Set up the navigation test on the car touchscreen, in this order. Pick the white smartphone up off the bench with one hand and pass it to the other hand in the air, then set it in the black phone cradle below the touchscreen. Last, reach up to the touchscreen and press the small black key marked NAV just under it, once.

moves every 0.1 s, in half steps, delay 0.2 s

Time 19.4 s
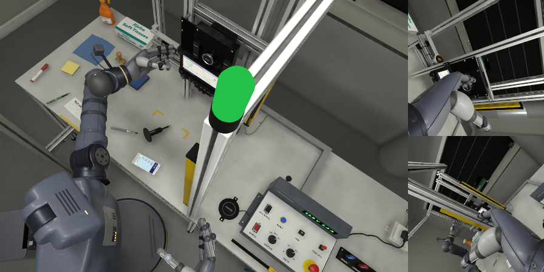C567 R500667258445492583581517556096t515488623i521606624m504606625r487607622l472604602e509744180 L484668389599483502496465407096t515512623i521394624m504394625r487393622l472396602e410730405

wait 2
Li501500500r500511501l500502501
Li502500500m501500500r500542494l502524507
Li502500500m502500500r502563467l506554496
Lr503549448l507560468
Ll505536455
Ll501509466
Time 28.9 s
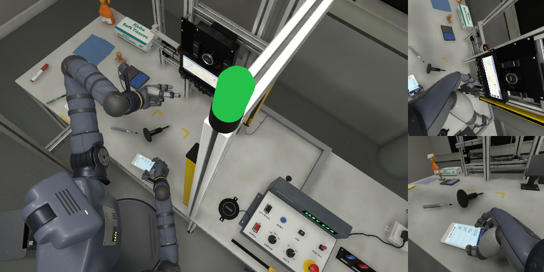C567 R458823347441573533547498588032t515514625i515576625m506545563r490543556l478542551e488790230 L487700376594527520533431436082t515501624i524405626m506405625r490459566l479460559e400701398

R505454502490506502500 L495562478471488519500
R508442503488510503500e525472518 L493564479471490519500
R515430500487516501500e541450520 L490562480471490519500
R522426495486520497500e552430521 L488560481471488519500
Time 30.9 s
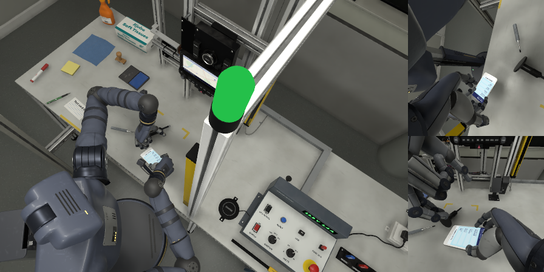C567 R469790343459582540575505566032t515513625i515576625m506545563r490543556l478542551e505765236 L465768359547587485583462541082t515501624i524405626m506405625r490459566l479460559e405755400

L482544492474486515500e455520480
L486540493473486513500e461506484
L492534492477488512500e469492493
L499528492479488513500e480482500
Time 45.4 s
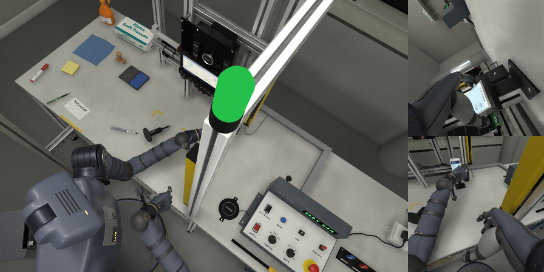C567 R473791309472582549594514530059t515496625i515597626m506544574r490540566l478539560e507768214 L543800398551514585414508551085t515504624i524403626m506403625r490460563l479461557e429810336

L486492478r500500501
L479488476500502500500
L468482475500506500500
L459478474500508500500e447502509
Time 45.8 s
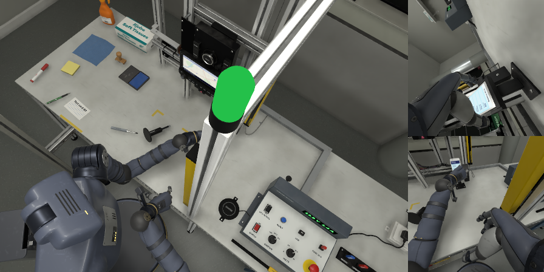C567 R473791309472582549594514530059t515496625i515597626m506544574r490540566l478539560e507768214 L541798394551514585414508551085t515504624i524403626m506403625r490460566l478461560e428811332

L453474472500510500500e442500516
L454474474500510500500
L458478477500510500500
L463480479500508500500
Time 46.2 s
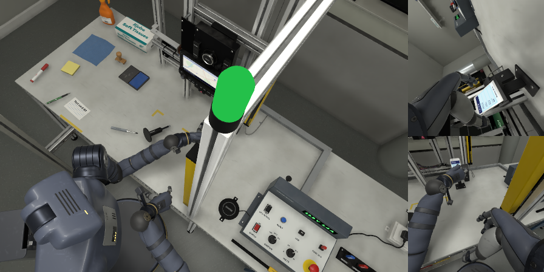C567 R473791309472582549594514530059t515496625i515597626m506544574r490540566l478539560e507768214 L532793388557514581418507556085t515504624i524403626m506403625r490460566l478461560e418811333

L469482483500506500500
L478488488500504500500
hold
hold
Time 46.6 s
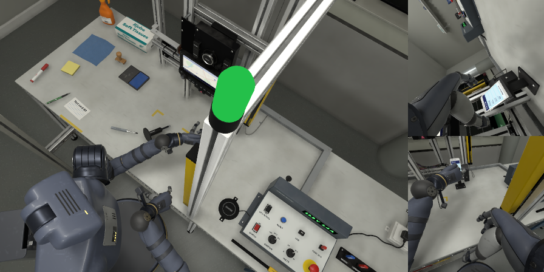C567 R473791309472582549594514530059t515496625i515597626m506544574r490540566l478539560e507768214 L524789384561514578421508561085t515504624i524403626m506403625r490460566l478461560e408811335

hold
hold
Lt500499501
Lt516495501i500492498m500496500r500500502
Lt544466496i501480493m500484499r499500517l500500504
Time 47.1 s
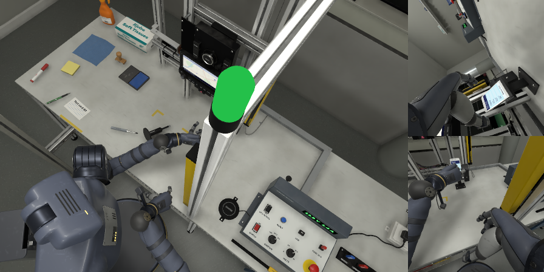C567 R473791309472582549594514530059t515496625i515597626m506544574r490540566l478539560e507768214 L524789383561514578421507561085t515504624i524403626m506403625r490460566l478461560e407810335

Lt556438479i502463480m499465492r496473548l496492530
Lt536420461i502465476m498457484r493421545l487457544
Lt499426455m498467483r494403513l479424522
Lt481454471i501492492m499482487r496428482l486429493
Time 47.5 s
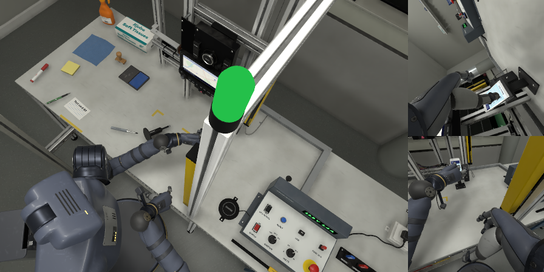C567 R473791309472582549594514530059t515496625i515597626m506544574r490540566l478539560e507768214 L524789383561514578421507561069t571458613i525373612m506375621r488448606l479458582e407811335

Lt484481489i501497496m500494494r500480489l495470489
Lt491496500i501502502m500507505r500498498l500492494
Lt493506509i502511510m500554521r501522513l501507505
Lt489513514i502524519m500599497r505574508l508543512
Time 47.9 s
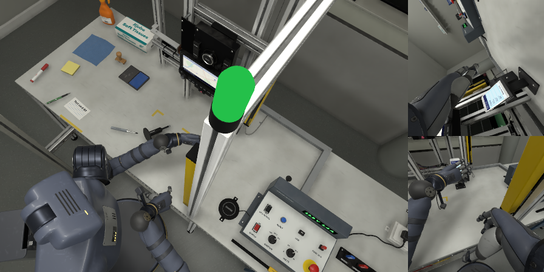C567 R473791309472582549594514530059t515496625i515597626m506544574r490540566l478539560e507768214 L524789383561514578421508561030t561399576i527359599m505350606r483363605l459385592e407811335

Lt482519514i501526518m501592454r507595469l516575489
Lt480516509m503548441r505566443l516564458
Lt486509505i500509504r502522452l513528456
Lt494503501l504503474
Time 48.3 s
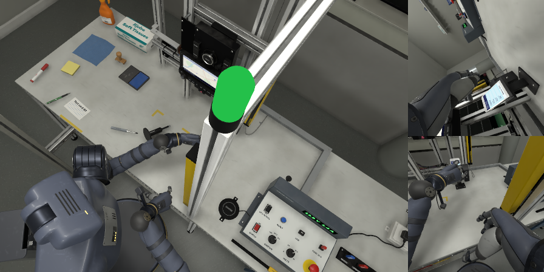C567 R473791309472582549594514530059t515496625i515597626m506544574r490540566l478539560e507768214 L524789383561514578421508561000t543415592i529384619m506458587r489456595l469451593e407811335

Lt499502500m500500496r500500494
L496496502t500502500r500499496l500500496
L480486510490500502500t500502500r500500498
L462476523480500504500t500501500r500500498e484494524
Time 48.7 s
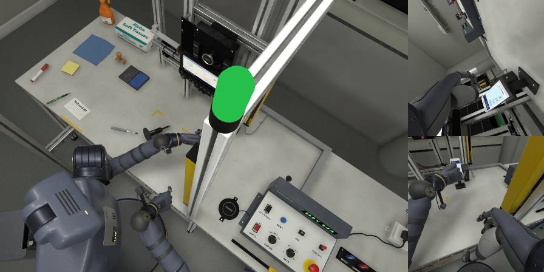C567 R473791309472582549594514530059t515496625i515597626m506544574r490540566l478539560e507768214 L524789383561514578421507561000t533421594i529390621m505460565r490463561l478463555e407811335

L444466537474498505500e478490535
L433458543469496504500e479488539
L428450545467494503500e484486544
L429444547467494503500e488484548
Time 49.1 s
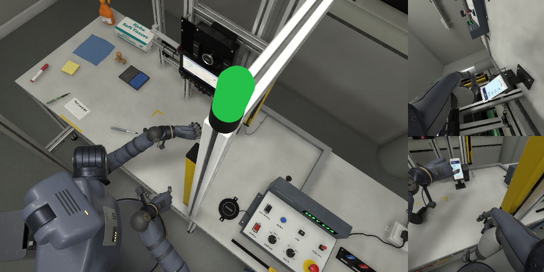C567 R473791309472582549594514530059t515496625i515597626m506544574r490540566l478539560e507768214 L514783389560528575420515559000t533422594i529390621m505460564r490463559l478463554e404809339

L431442548468492502500e494482552
L434438549472488501500e499480555
L438434550473486498500
L442430548474484496500
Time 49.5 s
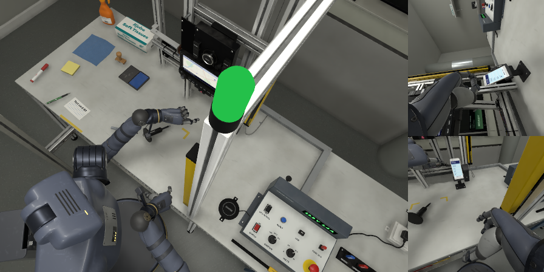C567 R473791309472582549594514530059t515496625i515597626m506544574r490540566l478539560e507768214 L500774398557544569418525551000t533422594i529390621m505460564r490463559l478463554e401806350

L448432546478482494500
L455438543482480492500
L469450541485480491500
L486462538488480492500e517484530
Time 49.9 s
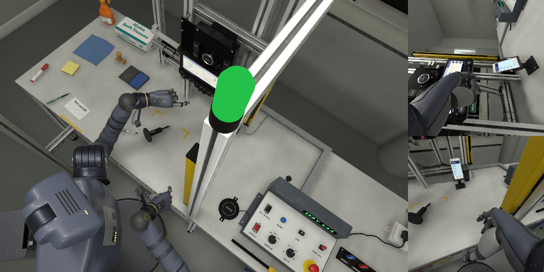C567 R473791309472582549594514530059t515496625i515597626m506544574r490540566l478539560e507768214 L486758410550557566413537534000t533422594i529390621m505460564r490463559l478463554e403801361

L498476531491482493500e516488522
L504486524493486494500
L505494513
L503498503499498498500
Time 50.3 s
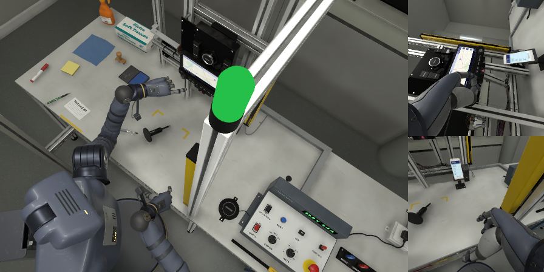C567 R473791309472582549594514530059t515496625i515597626m506544574r490540566l478539560e507768214 L483751417544560567412545518000t533422594i529390621m505460564r490463559l478463554e407798368

hold
hold
L510508509
L519514520
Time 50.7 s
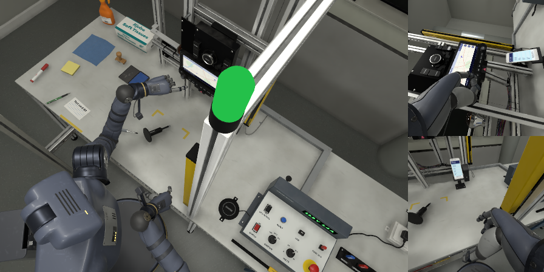C567 R473791309472582549594514530059t515496625i515597626m506544574r490540566l478539560e507768214 L484750418544560567413546516000t533422594i529390621m505460564r490463559l478463554e409798368

L521510524
L518502523
L515498520
L511500517
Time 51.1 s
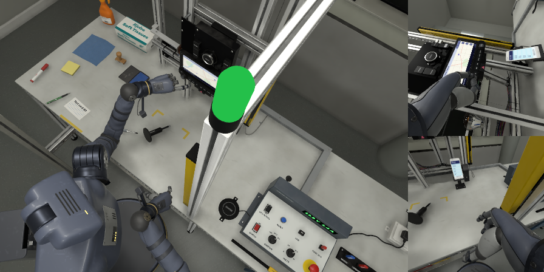C567 R473791309472582549594514530059t515496625i515597626m506544574r490540566l478539560e507768214 L487752422544560567413546516000t533422594i529390621m505460564r490463559l478463554e410798369

L510500513
L508498510
L505498507
hold
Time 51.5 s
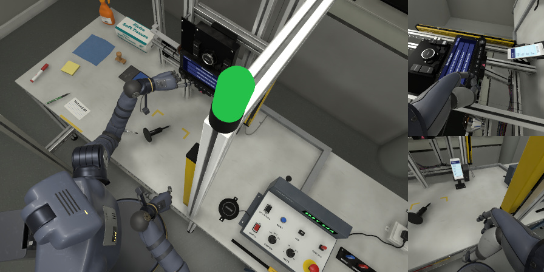C567 R473791309472582549594514530059t515496625i515597626m506544574r490540566l478539560e507768214 L490752425544560567413546516000t533422594i529390621m505460564r490463559l478463554e412797371

hold
L492502490i498498500
L482502477
L473502461e479512481
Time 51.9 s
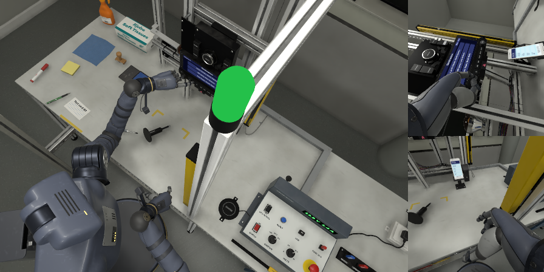C567 R473791309472582549594514530059t515496625i515597626m506544574r490540566l478539560e507768214 L490752426544560567413546517000t533422594i530391622m505460564r490463559l478463554e412796371

L464500450
L451498451i500501500
L445500456
L445502467
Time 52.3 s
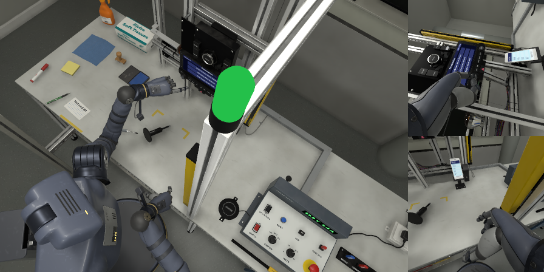C567 R473791309472582549594514530059t515496625i515597626m506544574r490540566l478539560e507768214 L483752417544560567413546516000t533422594i528390622m505460564r490463559l478463554e409799367

L449500478
L462500488
L474500494
hold
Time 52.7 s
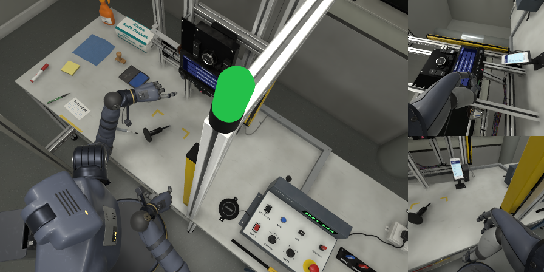C567 R473791309472582549594514530059t515496625i515597626m506544574r490540566l478539560e507768214 L472752411544560567413546516000t533422594i528391622m505460564r490463559l478463554e403802360

hold
L500500500
hold
hold
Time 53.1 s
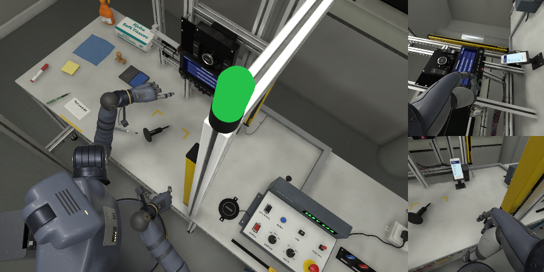C567 R473791309472582549594514530059t515496625i515597626m506544574r490540566l478539560e507768214 L470752410544560567413546516000t533422594i528391622m505460564r490463559l478463554e402802359

hold
hold
hold
hold
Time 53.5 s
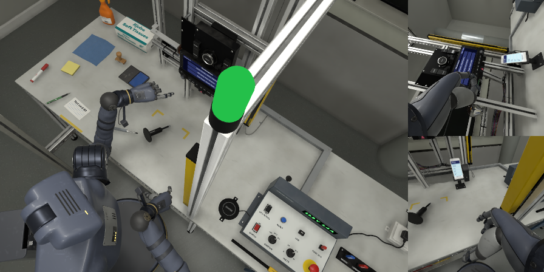C567 R473791309472582549594514530059t515496625i515597626m506544574r490540566l478539560e507768214 L469752410544560567413546516000t533422594i528391622m505460564r490463559l478463554e402802359

hold
hold
hold
hold
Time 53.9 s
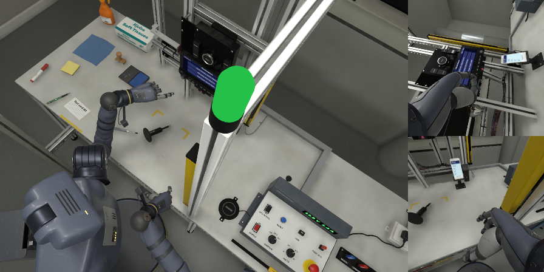C567 R473791309472582549594514530059t515496625i515597626m506544574r490540566l478539560e507768214 L469752410544560567413546516000t533422594i528391622m505460564r490463559l478463554e402802359

done
